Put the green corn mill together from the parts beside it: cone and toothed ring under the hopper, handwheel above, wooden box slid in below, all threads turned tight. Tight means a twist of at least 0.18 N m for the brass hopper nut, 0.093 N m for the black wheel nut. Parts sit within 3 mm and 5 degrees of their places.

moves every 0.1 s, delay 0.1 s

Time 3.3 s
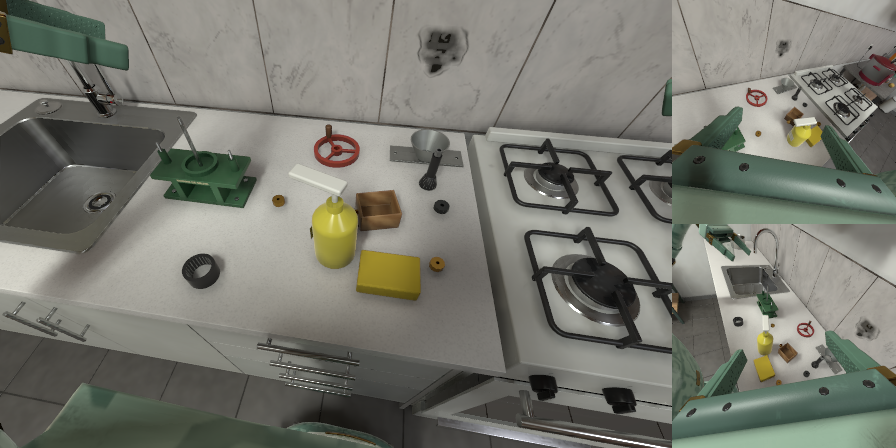C552 R552518300433549556543465583110e623554258 L442533331572547551562490422110e366555263 E511552

hold
B500496500
B501486501
R502500499 L502499499 B502474501
B502463502
B503454502
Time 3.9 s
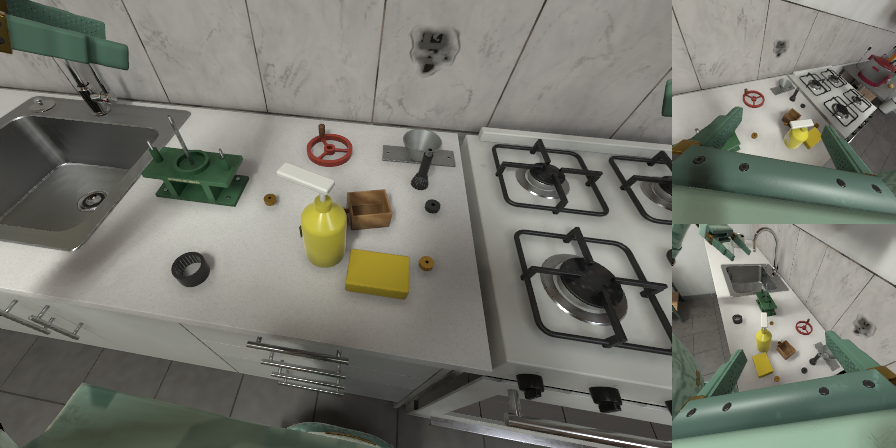C552 R552518300433549556543465583110e623554258 L442533331572547550561489422110e367555263 E511552

B503450502
B503451502
B503456502
B503463502
B502473501
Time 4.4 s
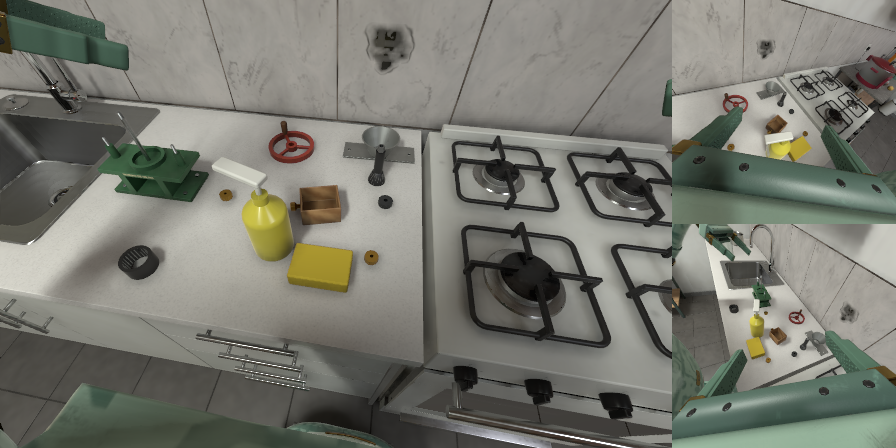C552 R552518300433549556543465583110e622554258 L442533331572547551562490422110e366555263 E511552

B501486501
hold
B499500500
B500498500
B500497500
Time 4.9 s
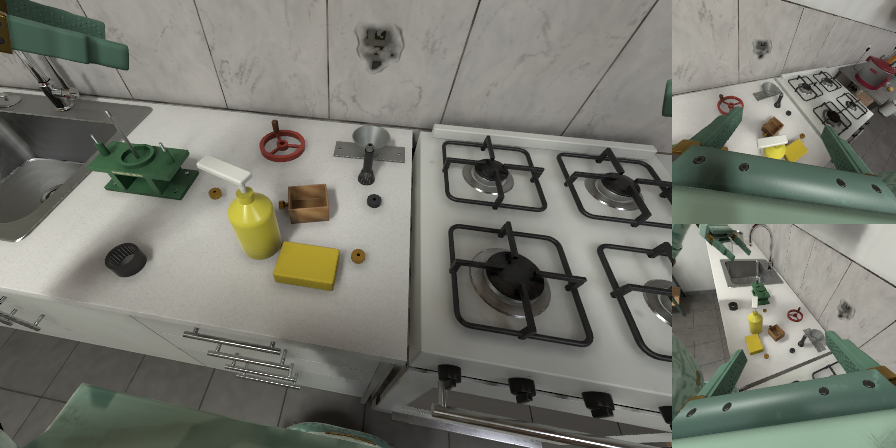C552 R552518300433549556543465583110e624554258 L442533331572547551561489422110e367555263 E511552

B500496500
B500495500
B501495500
B501494500
B500493500
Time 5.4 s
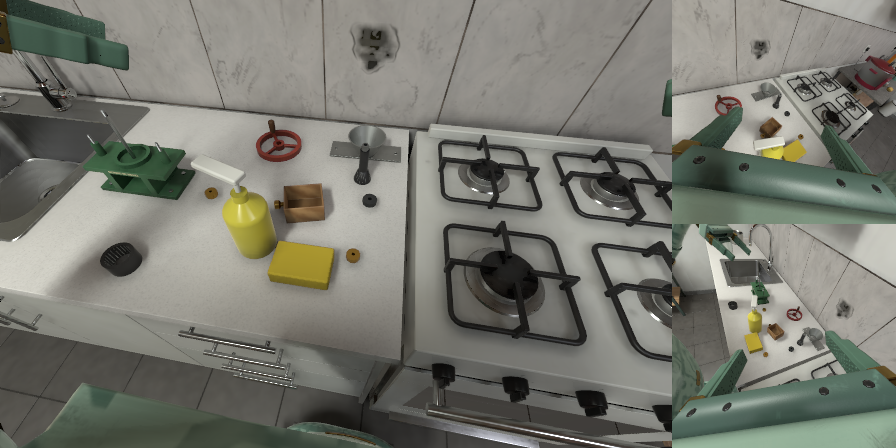C552 R552518300433549556543465583110e623554258 L442533331572547551561490422110e367555263 E511552

B500492501
B500492501
B501491500
B501491500
B501491501
